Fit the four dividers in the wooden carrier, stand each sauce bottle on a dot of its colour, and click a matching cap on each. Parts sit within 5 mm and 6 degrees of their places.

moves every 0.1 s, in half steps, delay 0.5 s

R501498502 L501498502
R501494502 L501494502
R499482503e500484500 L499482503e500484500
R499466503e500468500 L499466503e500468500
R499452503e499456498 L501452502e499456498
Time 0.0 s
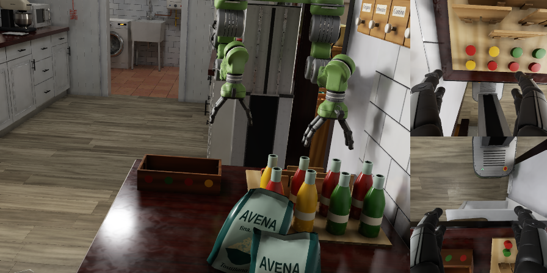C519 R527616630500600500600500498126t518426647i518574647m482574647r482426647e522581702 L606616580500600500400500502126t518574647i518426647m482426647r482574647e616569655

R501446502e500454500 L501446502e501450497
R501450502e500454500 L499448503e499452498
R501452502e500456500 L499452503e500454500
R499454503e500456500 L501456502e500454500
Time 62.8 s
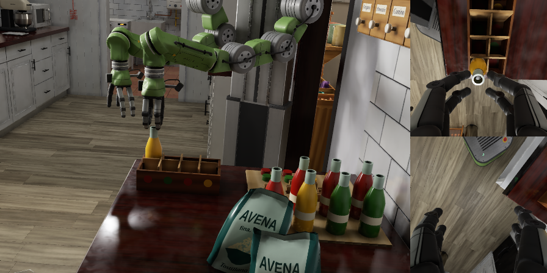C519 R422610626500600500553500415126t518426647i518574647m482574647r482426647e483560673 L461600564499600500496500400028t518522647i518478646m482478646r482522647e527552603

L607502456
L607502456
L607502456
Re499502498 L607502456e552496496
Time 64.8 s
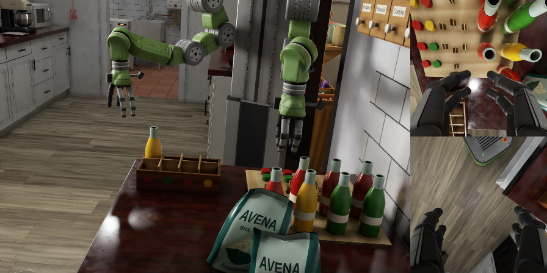C519 R422609626500600500553500415126t518426647i518574647m482574647r482426647e483560673 L561600520499600500496500400028t518522647i518478646m482478646r482522647e574556595

hold
hold
hold
hold
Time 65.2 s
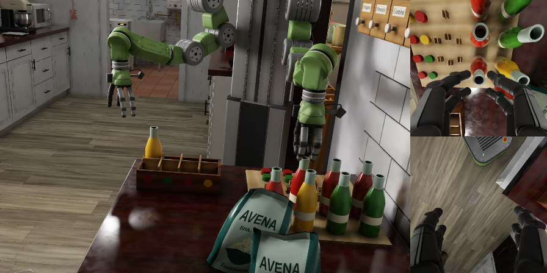C519 R422609626500600500553500415126t518426647i518574647m482574647r482426647e483560673 L572603516499600500496500400028t518522647i518478646m482478646r482522647e579556591

hold
L499500503
hold
L499498503
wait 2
L499506503t500494500i500504500m500505500r500495500
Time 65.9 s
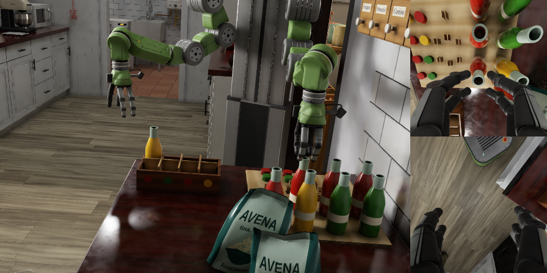C519 R422609626500600500553500415126t518426647i518574647m482574647r482426647e483560673 L571603516500600500496500400028t518522647i518478646m482478646r482522647e579556591

L499516503
L501524502t500494500i500504500m500505500r500495500
L501528502t500494500i500504500m500505500r500495500
L501524502t500494500i500504500m500505500r500495500
L499518503t500494500i500504500m500505500r500495500
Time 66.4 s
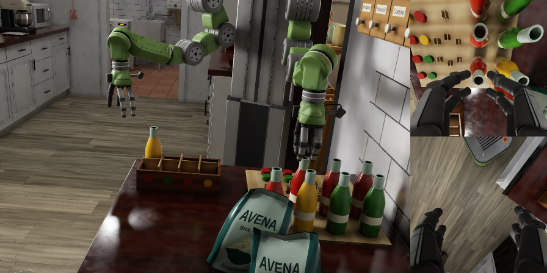C519 R422609626500600500553500415126t518426647i518574647m482574647r482426647e483560673 L571603516500600500496500400028t518522647i518478646m482478646r482522647e579556591

Lt500494500i500504500m500505500r500495500
Lt500499500i500504500m500505500r500495500
Li500504500m500505500r500495500
Li500505500m500505500r500495500
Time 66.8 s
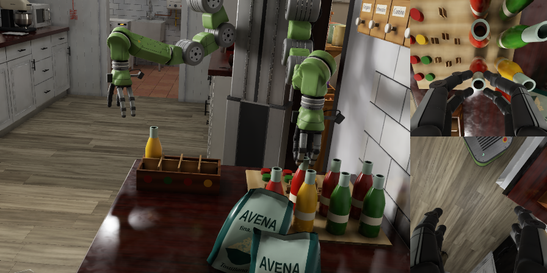C519 R422609626500600500553500415126t518426647i518574647m482574647r482426647e483560673 L571607516500600500496500400016t518515647i518482646m482484647r482516647e579559592

Li500505500m500505500r500495500
L501500502i500505500
Lt500492497i500508497m500509496r500491496
Lt500483492i500519490m500521488r500479488
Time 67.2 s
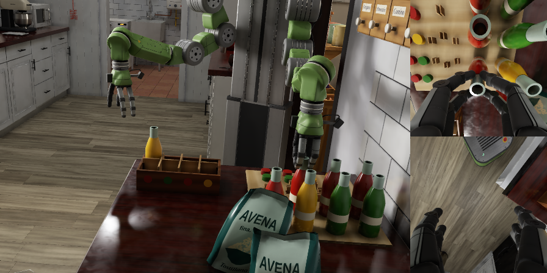C519 R422609626500600500553500415126t518426647i518574647m482574647r482426647e483560673 L571610516500600500496500400006t518509647i518486646m482489647r482511647e579560592

Lt500481490i500523486m500526484r500474484
Lt500480489i500527483m500530480r500469480
L499496503t500478487i500531480m500534477r500466477
L500492504
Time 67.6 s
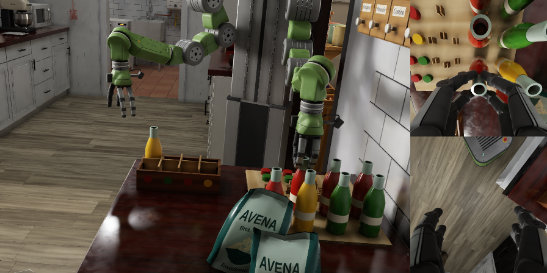C519 R422609626500600500553500415126t518426647i518574647m482574647r482426647e483560673 L571610516500600500496500400003t518511647i518491647m482493647r482507648e579560592

L498486504
L493476504t499477486i500532478m500535475r500464475
L485468507t499475483i500536473m500538470r500461470
L470454512502500499500t499472480i500539469m500542466r500458465
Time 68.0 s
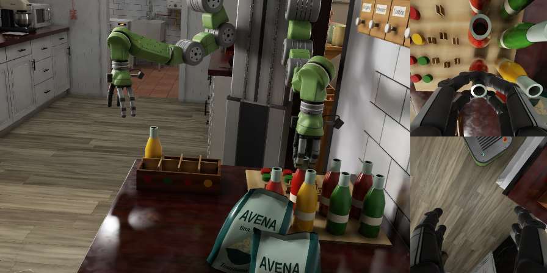C519 R422609626500600500553500415126t518426647i518574647m482574647r482426647e483560673 L571610516500600500496500400000t519505645i518495645m482495646r482505646e579560592

L453444515t500471479i500541467m500543464r500456463
L437440520
L423442524
L412448529r500457463
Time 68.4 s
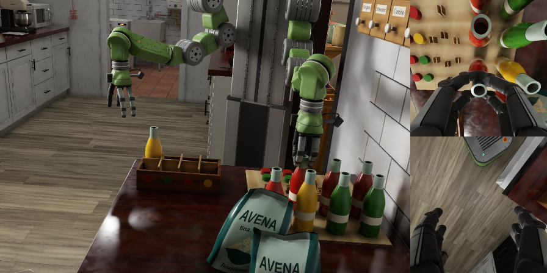C519 R422609626500600500553500415126t518426647i518574647m482574647r482426647e483560673 L570608516500600500496500400000t519504645i518495645m482495646r482505646e578559592

L403456530
L400470532
L395480533
L394488534
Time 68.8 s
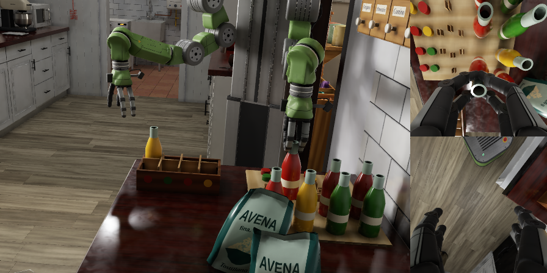C519 R422609626500600500553500415126t518426647i518574647m482574647r482426647e483560673 L561598519500600500496500400000t519504645i518495645m482496646r482505646e575555593

L394494534
L394496534
L394496534
L392496535
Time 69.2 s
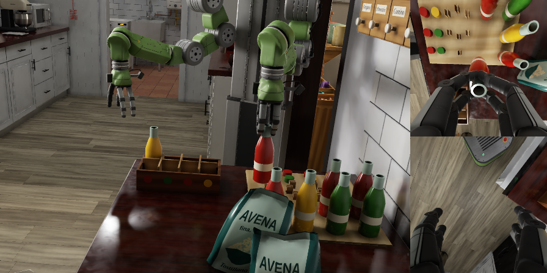C519 R422609626500600500553500415126t518426647i518574647m482574647r482426647e483560673 L541590525501600500496500400000t519504645i518495645m482496646r482505646e567550594

L392496535
L394496534
L395494533
L395494533
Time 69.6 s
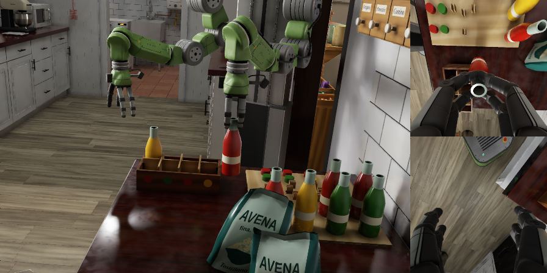C519 R422609626500600500553500415126t518426647i518574647m482574647r482426647e483560673 L518589532501600501496501400000t519504645i518495645m482496646r482505646e557550594

L397496532
L403496530
L414496528
L432494524
